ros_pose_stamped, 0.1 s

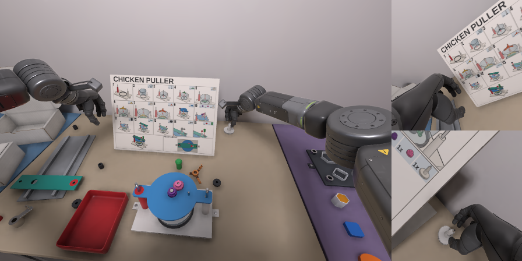R 710 -103 63, 5 1 -100, 97 25 5, 30, tips 15 24 124, 24 69 125, 6 70 125, -10 40 66, -22 39 60. L 525 389 193, 5 1 -100, -98 -17 -5, 30, tips 15 -24 124, 24 -69 125, 6 -69 125, -10 -40 66, -22 -39 59. Base. Camera 87 9 545, 75 6 -66, 8 -100 0
right_pose: {position: {x: 0.7096, y: -0.1030, z: 0.0625}, orientation: {x: 0.611, y: 0.791, z: 0.020, w: 0.017}}
right_gripper: {position: 0.0302}
right_thumb: {thumb_x: 0.0149, thumb_y: 0.0241, thumb_z: 0.1243}
right_index: {index_x: 0.0239, index_y: 0.0690, index_z: 0.1254}
right_middle: {middle_x: 0.0065, middle_y: 0.0696, middle_z: 0.1251}
right_ring: {ring_x: -0.0101, ring_y: 0.0402, ring_z: 0.0665}
right_little: {little_x: -0.0216, little_y: 0.0392, little_z: 0.0599}
left_pose: {position: {x: 0.5247, y: 0.3886, z: 0.1934}, orientation: {x: -0.765, y: 0.643, z: -0.016, w: 0.018}}
left_gripper: {position: 0.0298}
left_thumb: {thumb_x: 0.0150, thumb_y: -0.0245, thumb_z: 0.1242}
left_index: {index_x: 0.0241, index_y: -0.0691, index_z: 0.1249}
left_middle: {middle_x: 0.0060, middle_y: -0.0694, middle_z: 0.1247}
left_ring: {ring_x: -0.0099, ring_y: -0.0401, ring_z: 0.0661}
left_little: {little_x: -0.0218, little_y: -0.0389, little_z: 0.0592}
base: {forward: 0.0000, left: 0.0000, turn_left: 0.000}

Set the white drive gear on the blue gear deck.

right_pose: {position: {x: 0.7100, y: -0.1031, z: 0.0422}, orientation: {x: 0.611, y: 0.791, z: 0.020, w: 0.017}}
right_gripper: {position: 0.0303}
right_thumb: {thumb_x: 0.0148, thumb_y: 0.0240, thumb_z: 0.1243}
right_ring: {ring_x: -0.0101, ring_y: 0.0403, ring_z: 0.0668}
right_little: {little_x: -0.0211, little_y: 0.0385, little_z: 0.0593}
left_pose: {position: {x: 0.5247, y: 0.3882, z: 0.1936}, orientation: {x: -0.765, y: 0.643, z: -0.016, w: 0.017}}
left_gripper: {position: 0.0303}
left_thumb: {thumb_x: 0.0148, thumb_y: -0.0238, thumb_z: 0.1242}
left_index: {index_x: 0.0240, index_y: -0.0692, index_z: 0.1249}
left_middle: {middle_x: 0.0060, middle_y: -0.0695, middle_z: 0.1247}
left_ring: {ring_x: -0.0099, ring_y: -0.0401, ring_z: 0.0662}
left_little: {little_x: -0.0214, little_y: -0.0388, little_z: 0.0590}
